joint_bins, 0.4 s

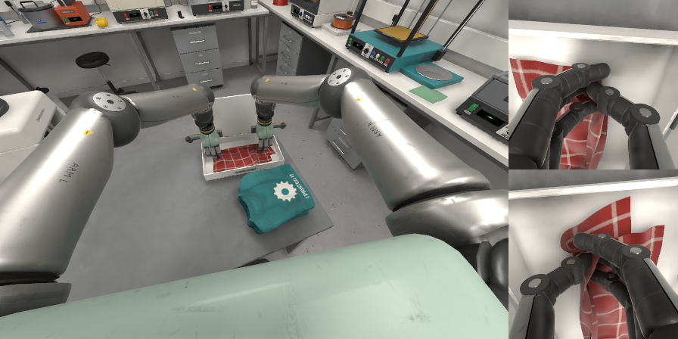R joints 93 8 -127 50 -62 24 -46, 678 -155 813, 1 -1 -100, -100 -6 -1, 0, tips 0 -8 143, 23 -9 141, 0 10 148, -23 1 145. L joints 92 0 -127 47 -61 26 -34, 670 79 813, 0 -1 -100, 100 4 0, 0, tips 0 2 143, 23 7 141, 0 -14 148, -23 2 144. Torso joints 712. Base. Head -10 55. Camera 128 -13 1427, 56 -10 -82, -17 -98 0

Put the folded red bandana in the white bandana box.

127 125 127 123 128 130 127 0 128 128 128 128 128 128 128 128 128 128 128 128 128 129 127 127 128 129 127 0 128 128 128 128 128 128 128 128 128 128 128 128 128 128 128 128 128 128
